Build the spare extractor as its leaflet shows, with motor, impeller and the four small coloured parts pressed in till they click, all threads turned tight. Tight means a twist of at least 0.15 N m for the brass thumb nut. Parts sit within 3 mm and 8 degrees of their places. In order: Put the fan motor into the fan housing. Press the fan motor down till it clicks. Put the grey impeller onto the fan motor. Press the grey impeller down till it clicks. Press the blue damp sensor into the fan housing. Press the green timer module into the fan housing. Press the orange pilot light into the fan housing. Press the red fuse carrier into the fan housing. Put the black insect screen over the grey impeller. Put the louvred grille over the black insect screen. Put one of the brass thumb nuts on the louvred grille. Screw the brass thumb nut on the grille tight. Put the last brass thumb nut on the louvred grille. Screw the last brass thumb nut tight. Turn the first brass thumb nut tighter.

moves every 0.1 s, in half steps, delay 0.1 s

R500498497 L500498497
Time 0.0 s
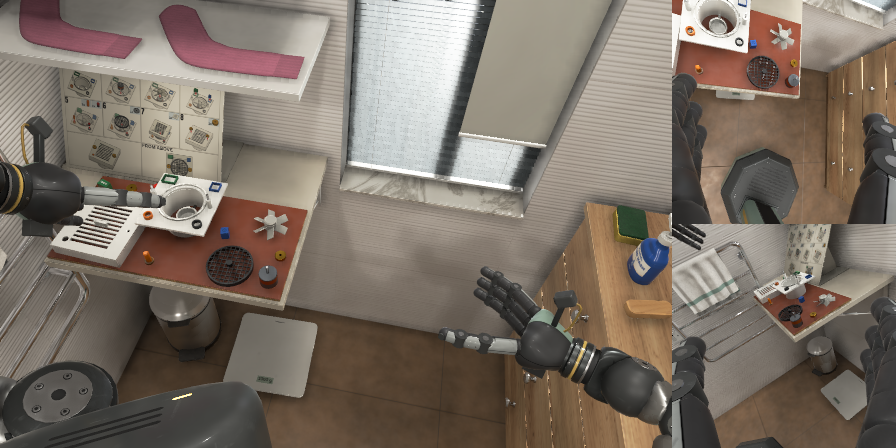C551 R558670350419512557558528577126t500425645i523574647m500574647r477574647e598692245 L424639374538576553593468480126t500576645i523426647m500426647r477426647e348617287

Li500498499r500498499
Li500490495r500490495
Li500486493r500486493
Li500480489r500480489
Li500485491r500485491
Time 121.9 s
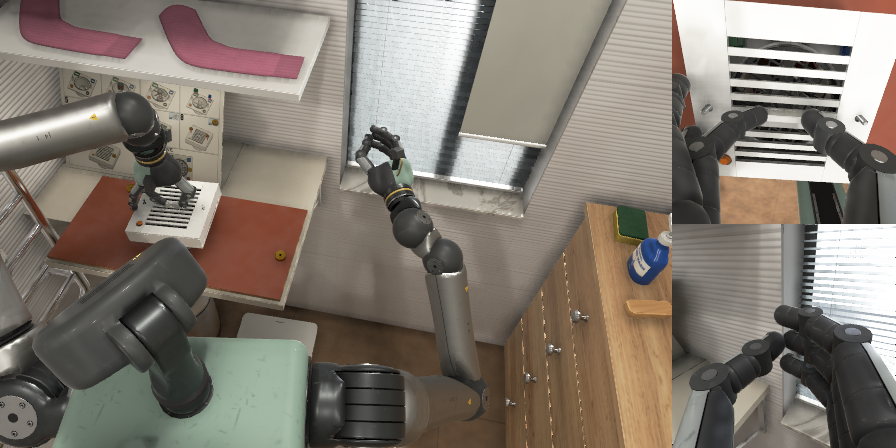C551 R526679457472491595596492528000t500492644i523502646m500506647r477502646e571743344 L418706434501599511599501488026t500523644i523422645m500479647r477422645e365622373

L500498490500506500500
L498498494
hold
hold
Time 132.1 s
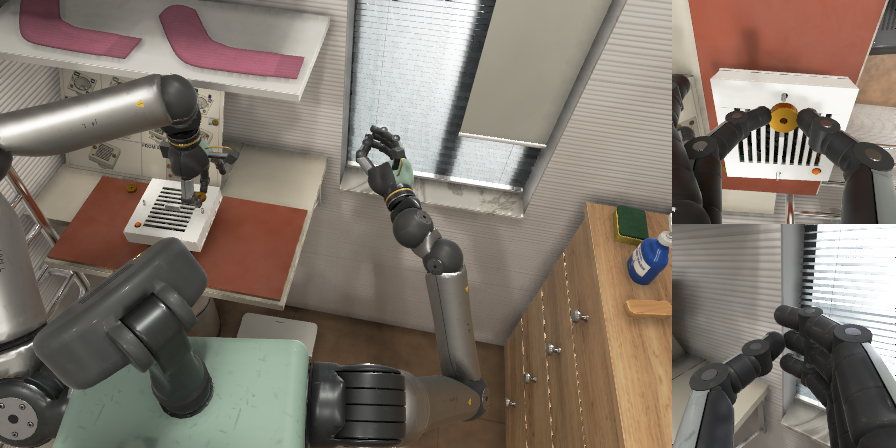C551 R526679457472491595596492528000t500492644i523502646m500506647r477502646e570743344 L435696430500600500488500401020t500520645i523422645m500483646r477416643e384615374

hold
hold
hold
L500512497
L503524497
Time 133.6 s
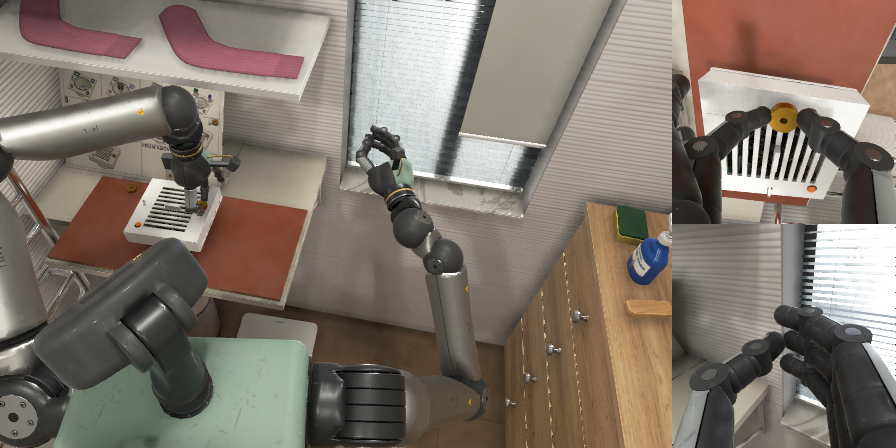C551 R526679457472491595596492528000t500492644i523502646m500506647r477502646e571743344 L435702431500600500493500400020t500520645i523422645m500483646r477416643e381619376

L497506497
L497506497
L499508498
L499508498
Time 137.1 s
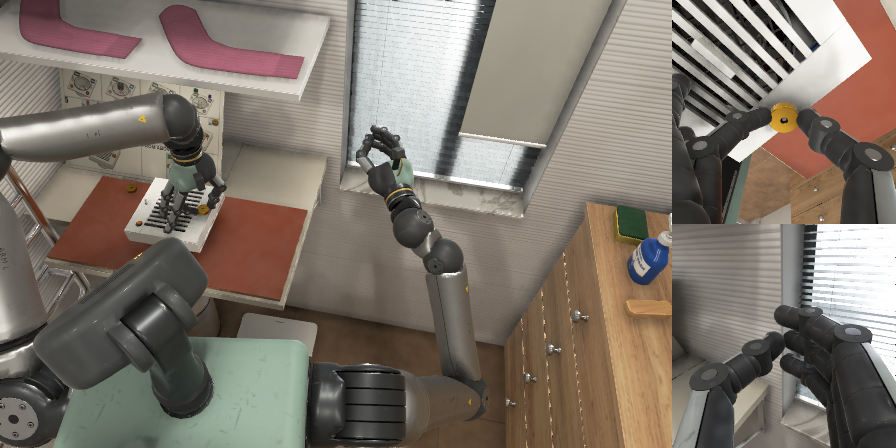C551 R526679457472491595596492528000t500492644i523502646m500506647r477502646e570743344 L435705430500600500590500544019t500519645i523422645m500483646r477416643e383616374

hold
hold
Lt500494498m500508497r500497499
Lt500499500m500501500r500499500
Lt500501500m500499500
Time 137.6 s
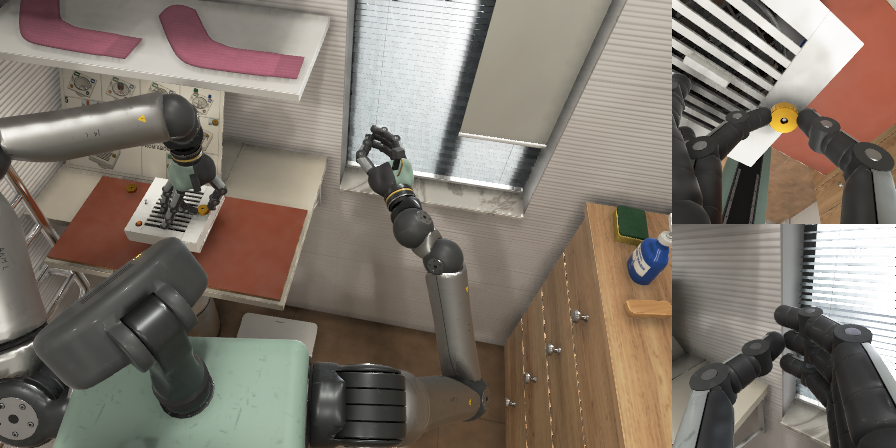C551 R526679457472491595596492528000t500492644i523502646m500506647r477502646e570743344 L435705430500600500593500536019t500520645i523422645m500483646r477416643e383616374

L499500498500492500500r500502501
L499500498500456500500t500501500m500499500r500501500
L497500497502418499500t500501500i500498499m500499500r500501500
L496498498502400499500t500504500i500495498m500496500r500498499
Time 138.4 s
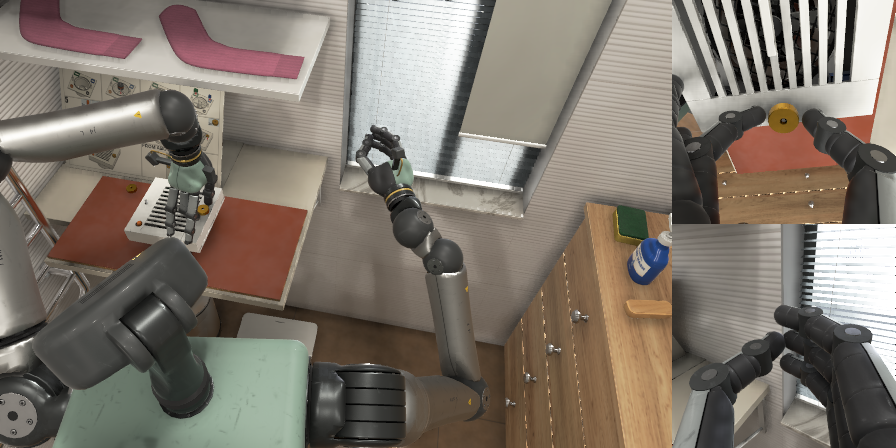C551 R526679457472491595596492528000t500492644i523502646m500506647r477502646e570743344 L434705430501600500529500596030t500525645i523417643m500477646r477414642e379621379

L500498497500398500500i500487491r500488491e507498499
L499498498500398500500i500491493r500492494
L499498498500400500500i500494495e506496501
L499500498500400500500i500495496e503498500
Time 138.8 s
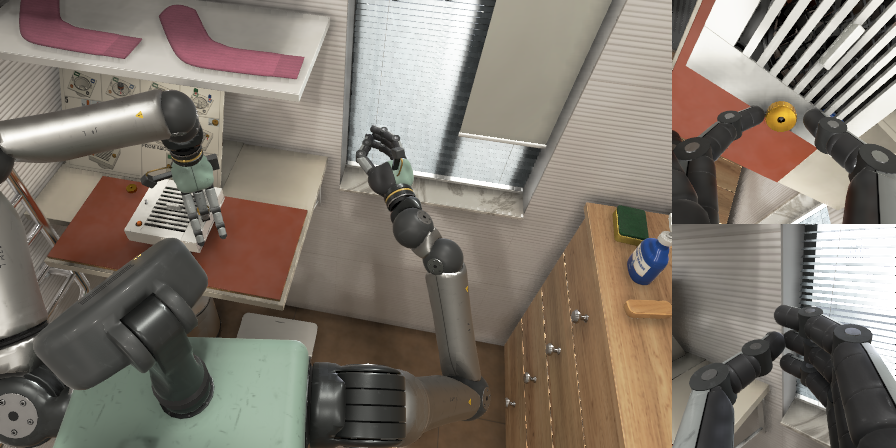C551 R526679457472491595596492528000t500492644i523502646m500506647r477502646e571743344 L435705430500600500453500588031t500525645i523402633m500476646r477405636e380621379

L497498497500398500500r500496496e504498499
L499500498500396497500r500496496e500504503
L499498498502398499500e500504503
L497498497500398500500e503504503
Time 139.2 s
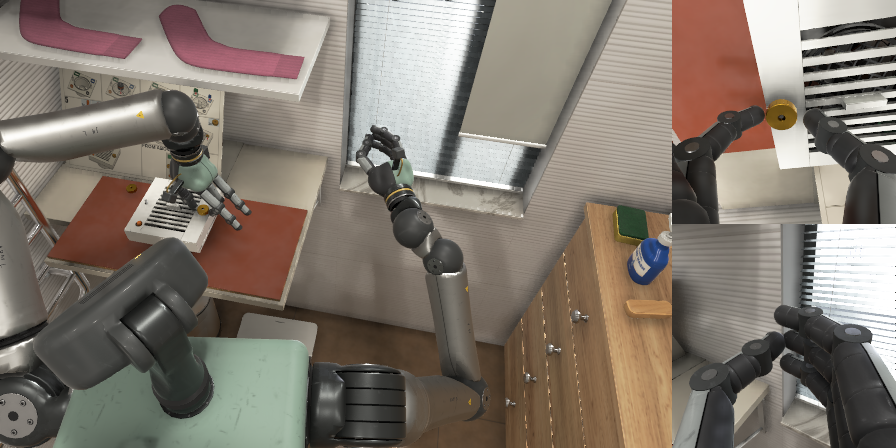C551 R526679457472491595596492528000t500492644i523502646m500506647r477502646e570743344 L435705430500600500405500530031t500525645i523397629m500476646r477402633e380621378

L499498498500400500500r500493494e504500502
L499500498499398498500e503500503
L497500497500396497500r500496496e501500502
L497500497502398499500e501502502
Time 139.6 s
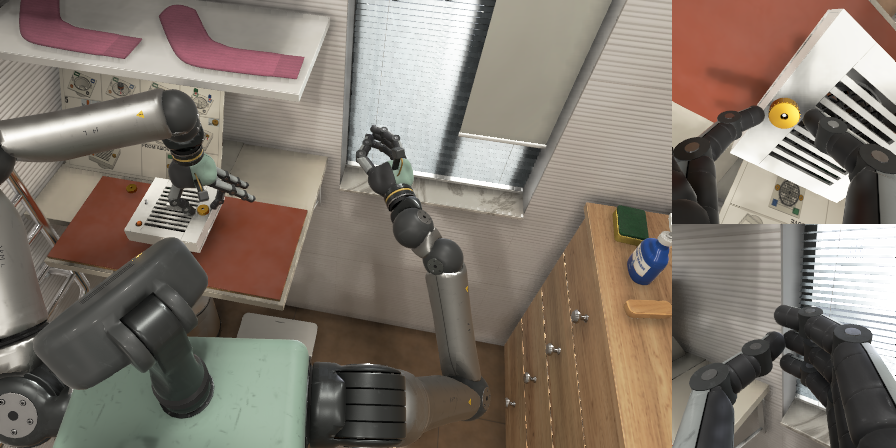C551 R526679457472491595596492528000t500492644i523502646m500506647r477502646e570743344 L435705431500600500411500455031t500525645i523397629m500476646r477399631e380621378

L497498497500398500500e501506504
L499498498500398500500e503502503
L499500498500404500500
L497498497500442500500
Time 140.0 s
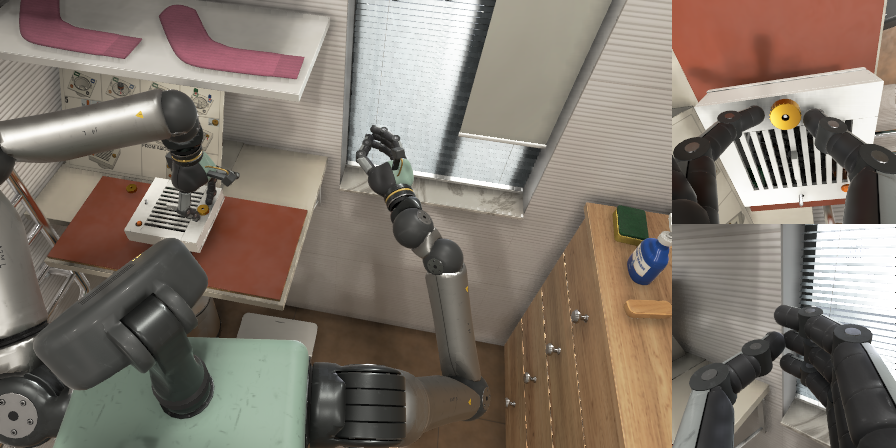C551 R526679457472491595596492528000t500492644i523502646m500506647r477502646e571743344 L435705430500600500469500405031t500525645i523397629m500476646r477398629e380621378

hold
L499498498502498499500
hold
L497500497500500500500
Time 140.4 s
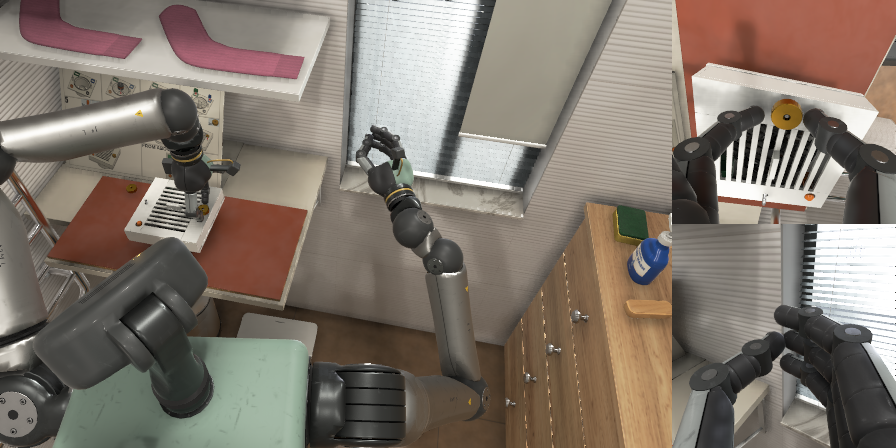C551 R526679457472491595596492528000t500492644i523502646m500506647r477502646e570743344 L435705431500600500494500400031t500525645i523397629m500476646r477398629e379622379

hold
L499498498
L500498497t500496500m500503500
L501498494t500495500m500504500
Lt500495500m500504500
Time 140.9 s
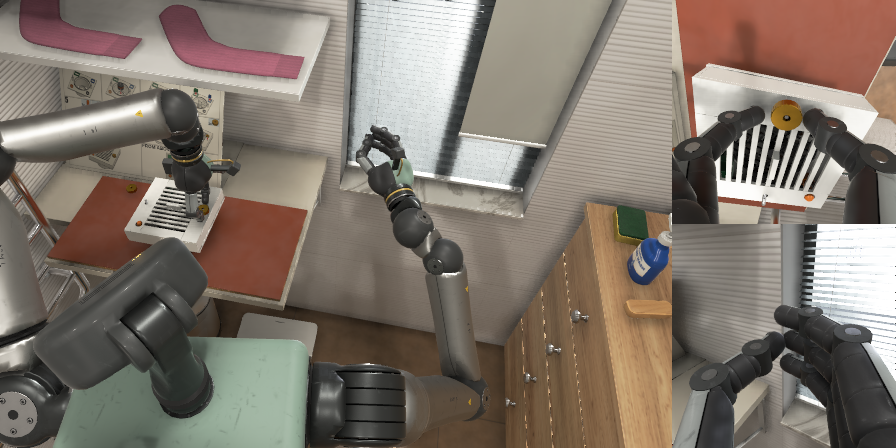C551 R526679457472491595596492528000t500492644i523502646m500506647r477502646e570743344 L435706430500600500494500400029t500524645i523397629m500477646r477398629e379622379

L499498496500502500500t500495500m500504500
Lt500499500m500504500
Lm500501500
L499500498500502500500t500496498i500501501m500506498r500501501
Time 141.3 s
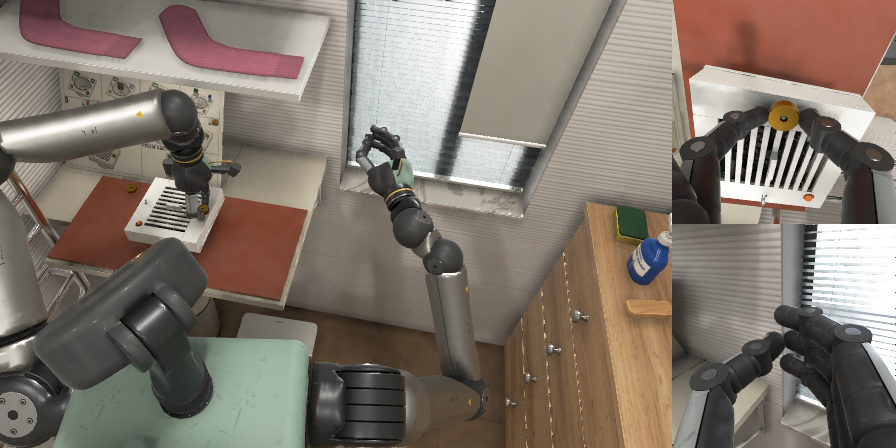C551 R526679457472491595596492528000t500492644i523502646m500506647r477502646e570743344 L435705430500600500493500400023t500521645i523397629m500481647r477398629e379622379

Lt500491497i500506505m500511496r500503503
L499498498500524500500t500488496m500516494r500506505e505494493
L497498497500566500500i500506505r500506505
L497498497500592500500t500489496i500506505r500506505e510482487
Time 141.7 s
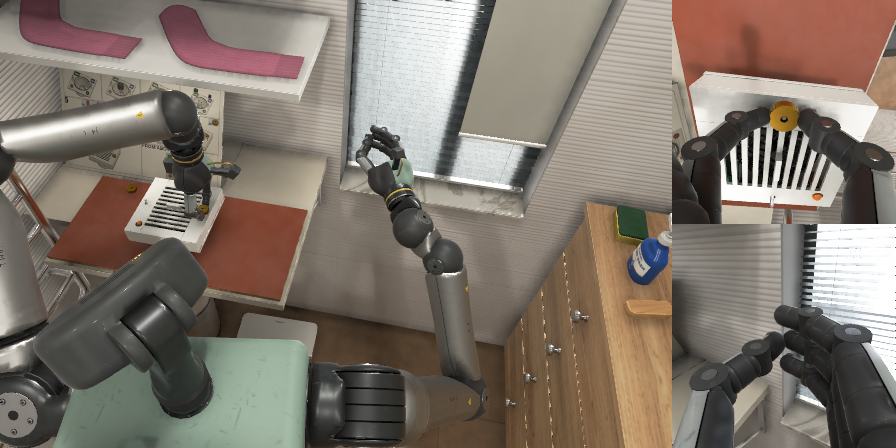C551 R526679457472491595596492528000t500492644i523502646m500506647r477502646e571743344 L435706430500600500478500402020t500519645i523402633m500482646r477401632e380621379

L497498497500602500500i500506505r500506505
L497498497500602500500i500507505r500507505
L497498497500604500500i500507505r500507504e513482482
L497498497500602500500i500504503r500507504e508490488
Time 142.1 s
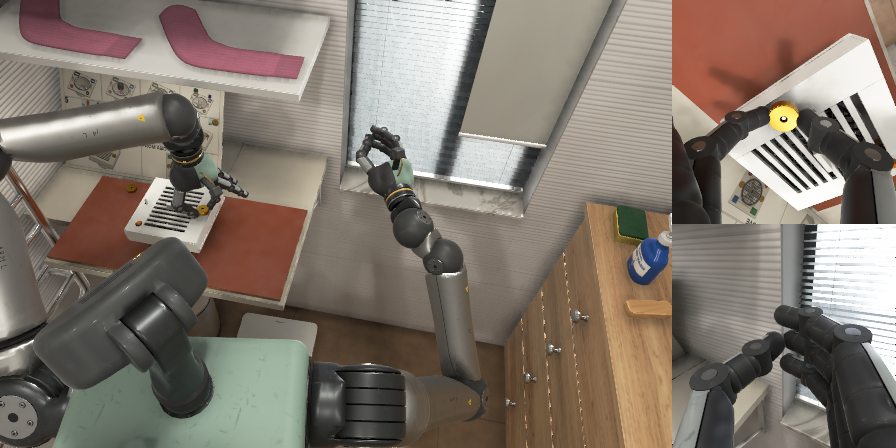C551 R526679457472491595596492528000t500492644i523502646m500506647r477502646e570743344 L435706430500600500417500445019t500519645i523409638m500482646r477409638e381618376

L497498497500602500500i500504502r500507504
L496498498500602500500i500501501r500507504e501500502
L496498498500602500500r500507504
L496498498500604500500i500502501e499504506
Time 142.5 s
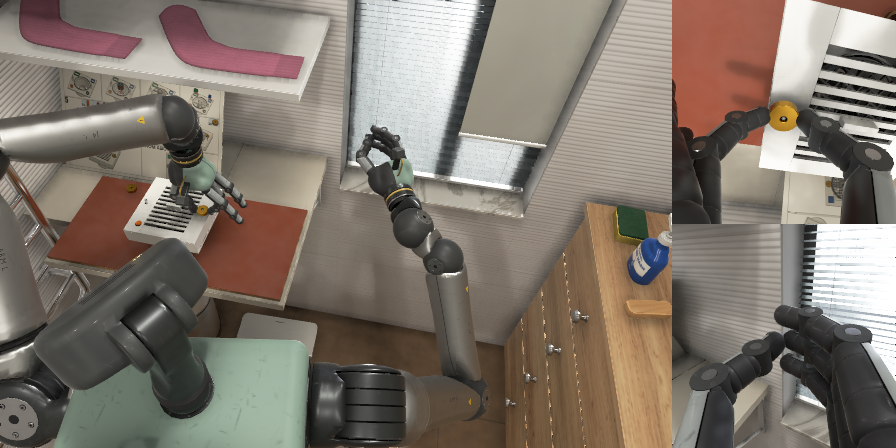C551 R526679457472491595596492528000t500492644i523502646m500506647r477502646e571743344 L435706429500600500402500519019t500519645i523413641m500482646r477417643e382616374

L496498498501602502500i500501500r500504502
L497498500500604500500e501504504
L497498500500602500500i500502501e499504506
L497498500500602500500i500504502e501502504
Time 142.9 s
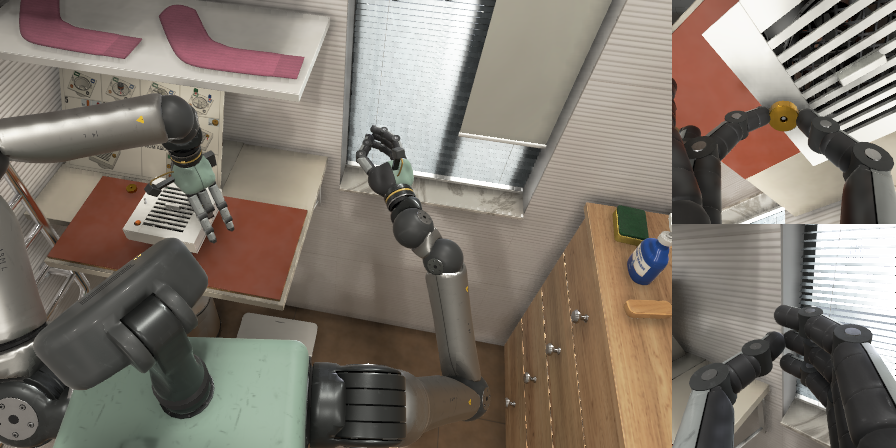C551 R526679457472491595596492528000t500492644i523502646m500506647r477502646e570743344 L434706430500600499444501583019t500519645i523414641m500482646r477421645e382616374

L497498500501602502500e506500501
L499498498501602502500e506500501
L499498498500602500500i500503501r500501500e501504504
L497498500500602500500
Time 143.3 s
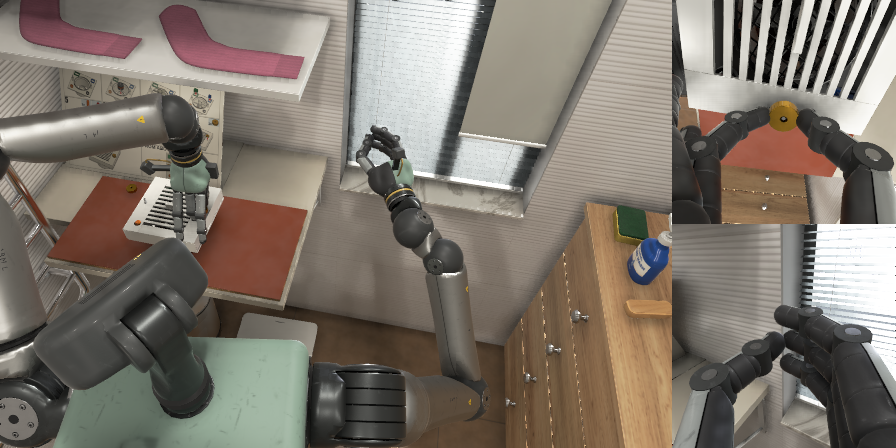C551 R526679457472491595596492528000t500492644i523502646m500506647r477502646e570743344 L434706430500600500518500598019t500519645i523418643m500482646r477422645e382616374

L498498501500604500500i500503501e501502502
L499498498500604500500i500503501
L499498498500602500500e501502502
L500498497503580500500
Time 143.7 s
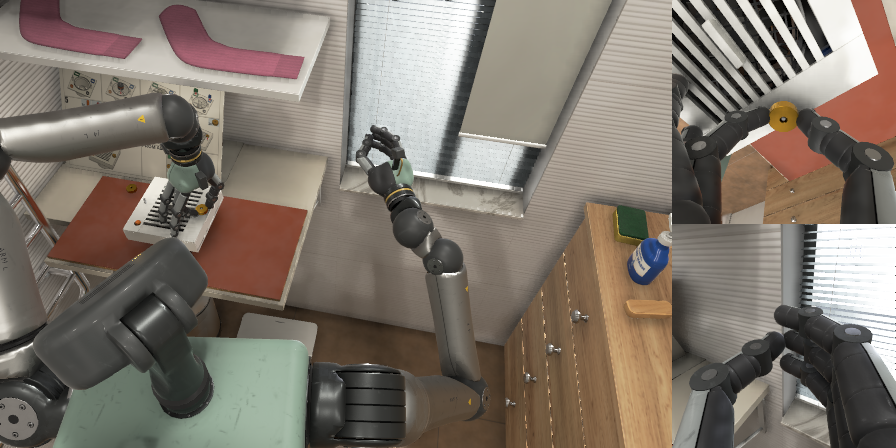C551 R526679457472491595596492528000t500492644i523502646m500506647r477502646e570743344 L434706430500600499582500557019t500519645i523422645m500482646r477423645e383616374

L499498498502538499500
hold
hold
Lt500492498m500512496
L499498498500498500500t500497499m500504499
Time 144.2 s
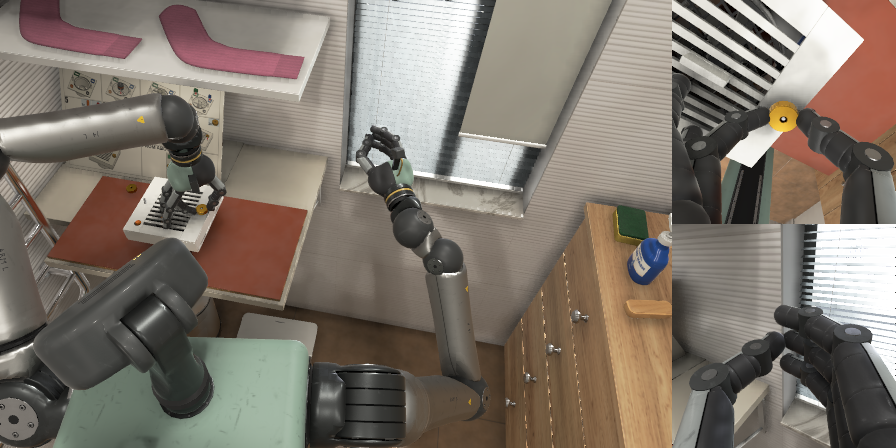C551 R526679457472491595596492528000t500492644i523502646m500506647r477502646e571743344 L434706430500600500594500534019t500519645i523422645m500482646r477423645e383615373

Lt500501500m500499500
L499498498500492500500
L497498497500456500500t500501500
L497498497500418500500t500501500m500500499
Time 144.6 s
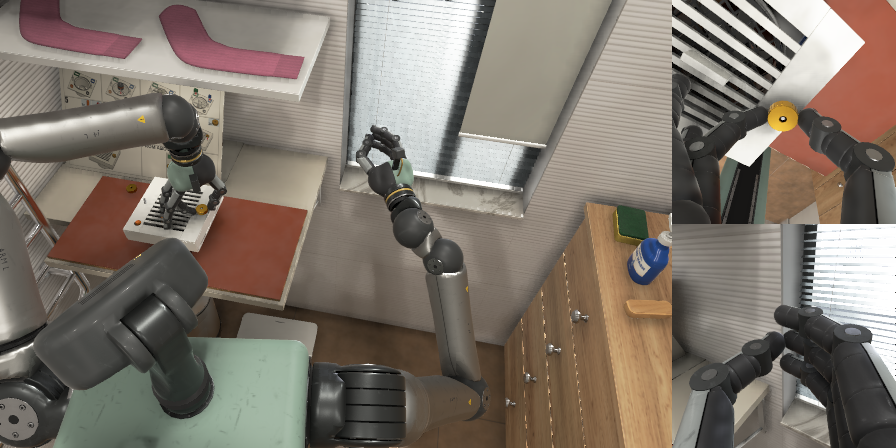C551 R526679457472491595596492528000t500492644i523502646m500506647r477502646e571743344 L434706430500600500591500541023t500520645i523422645m500480646r477423645e383616374

L497500497500400500500t500503500m500498500
L497500497500398500500t500504500m500496500
L496498495502398499500m500497500
L499498496502398499500i500495498r500495498e497506505
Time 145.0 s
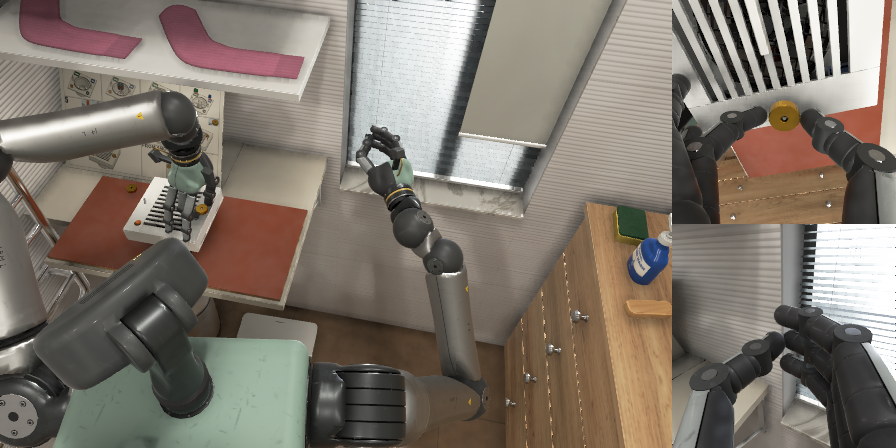C551 R526679457472491595596492528000t500492644i523502646m500506647r477502646e571743344 L434706430500600500540500592028t500523645i523422645m500478646r477423645e380620377

L499498496499396498500i500487493r500487493
L499498496499398498500t500501500i500486492r500486492e506498501
L497500497500398500500i500486492r500484490
L499498496500400500500i500489492r500487491e504500502
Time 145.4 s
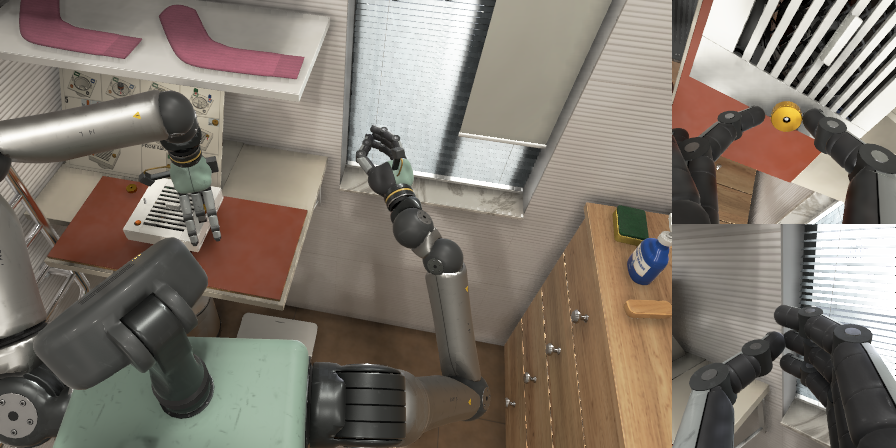C551 R526679457472491595596492528000t500492644i523502646m500506647r477502646e571743344 L434705430500600500463500593031t500525645i523411639m500477646r477411639e379621378

L499500498500398500500i500490493m500499501r500490492e504500502
L499498498500396500500r500494495e506498501
L500498497500398500500i500493494e504502502
L500498497502398499500i500496496r500498498e503500500
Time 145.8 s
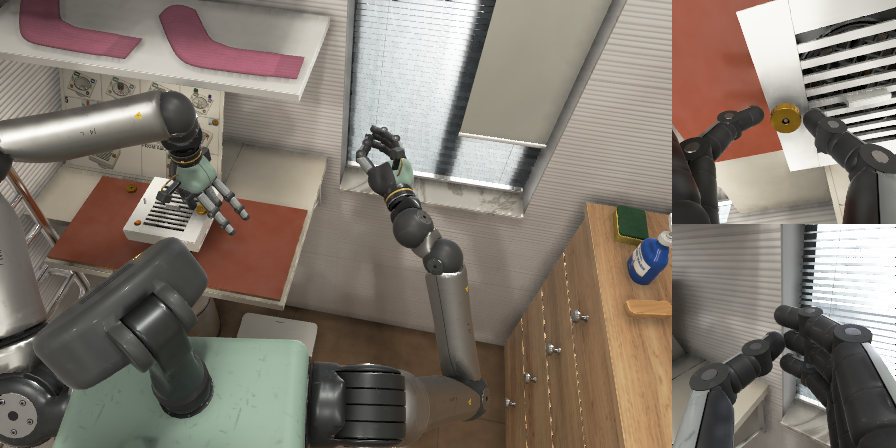C551 R526679457472491595596492528000t500492644i523502646m500506647r477502646e570743344 L434705430500600500408500540032t500525645i523401632m500476647r477399630e379621378

L500500497502398499500e501502502
L499498498499396498500e501504504
L499498498499396498500e503502503
L499498498500396500500e503502503
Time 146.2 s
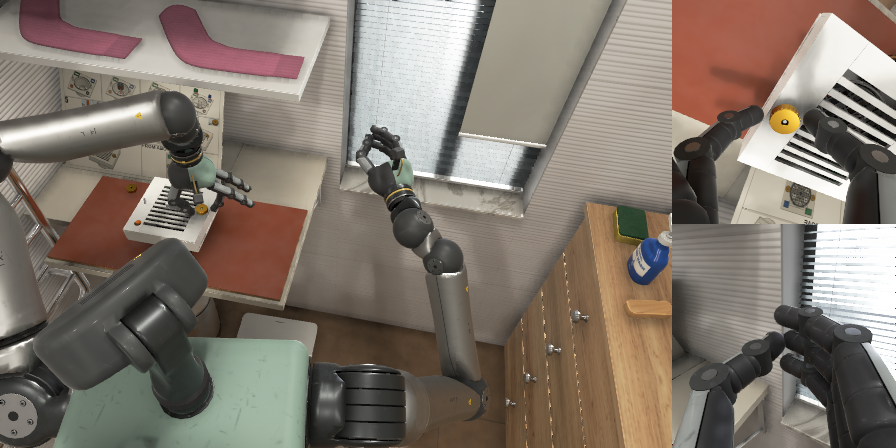C551 R526679457472491595596492528000t500492644i523502646m500506647r477502646e571743344 L435705430500600500407500464032t500525645i523398629m500476647r477398629e379621378

L499500498500398500500e504500502
L500500500502398499500
L499498498502398499500e501506504
L499498498500402500500e503500500
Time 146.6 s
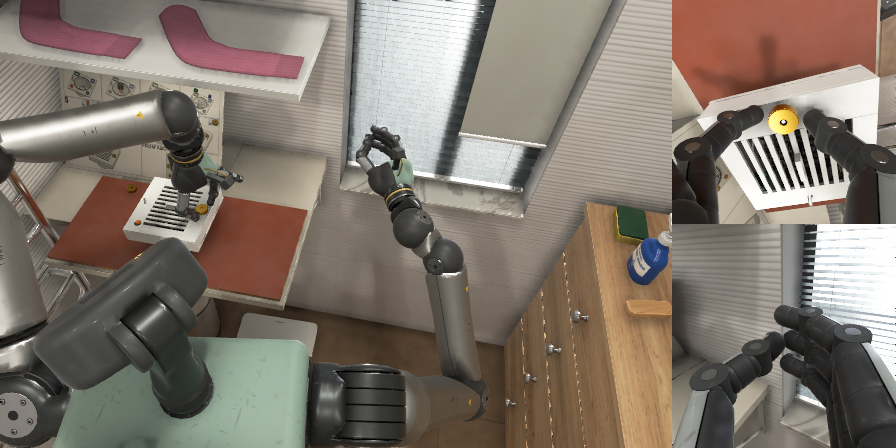C551 R526679457472491595596492528000t500492644i523502646m500506647r477502646e570743344 L435706430500600500459500409032t500525645i523398629m500476647r477398629e379621379

L499498498500440500500
hold
hold
hold
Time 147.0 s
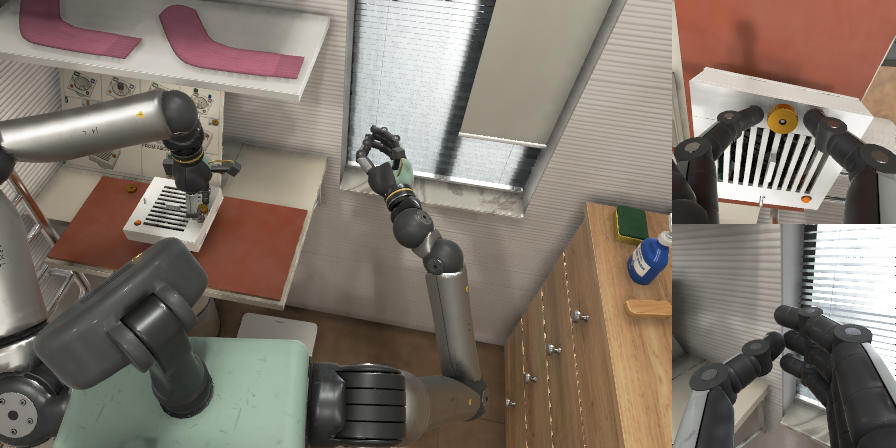C551 R526679457472491595596492528000t500492644i523502646m500506647r477502646e570743344 L435706430500600500494500400032t500525645i523398629m500476647r477398629e380621379

L496498498
L493498498
L494498499
hold
hold
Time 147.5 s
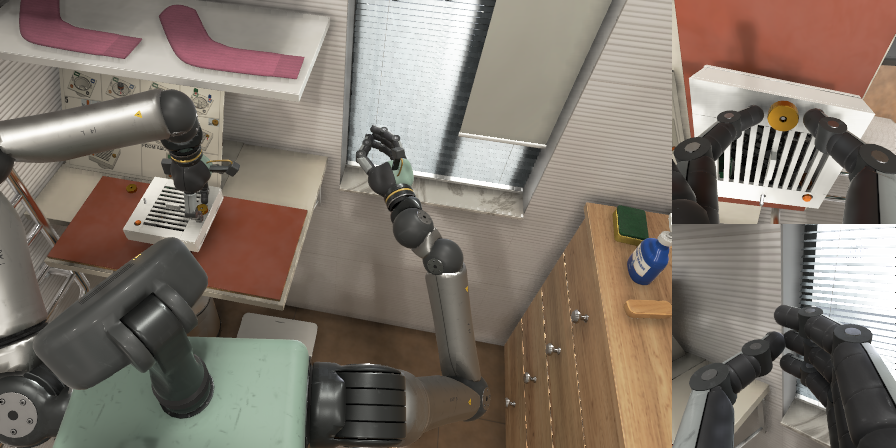C551 R526679457472491595596492528000t500492644i523502646m500506647r477502646e570743344 L434705430500600500494500400032t500525645i523398629m500476647r477398629e379621379

hold
Lt500496500m500504500
Lt500495500m500506500
Lt500495500
L497498497500502500500t500495500m500506500
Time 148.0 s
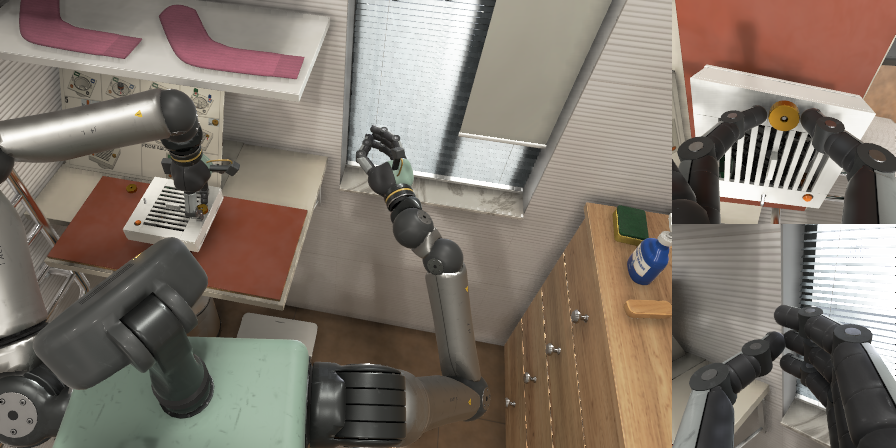C551 R526679457472491595596492528000t500492644i523502646m500506647r477502646e570743344 L434705430500600500494500400025t500522645i523398629m500479647r477398629e379621379

Lt500497500m500506500
Lt500497499m500505498
Lt500494497i500503503m500511495r500503503
L499500498500510500500t500490496i500506505m500517493r500505504
L499500498500546500500t500489496i500506505m500517493r500506505
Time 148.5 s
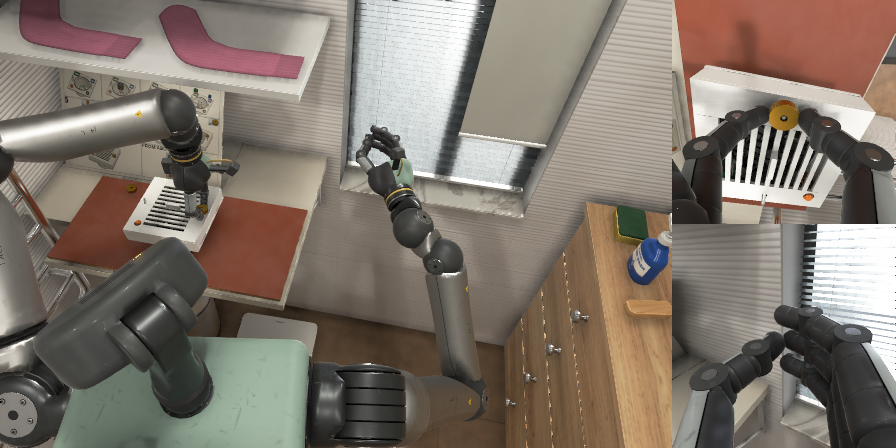C551 R526679457472491595596492528000t500492644i523502646m500506647r477502646e570743344 L434705430500600500493500400021t500520645i523398629m500482647r477398629e379621379

L497498497500582500500i500506505r500506505e510484487
L497498497500598500500i500506505r500506505
L499498498500602500500i500507505r500507505
L499498498500602500500i500507505r500507504e515482483
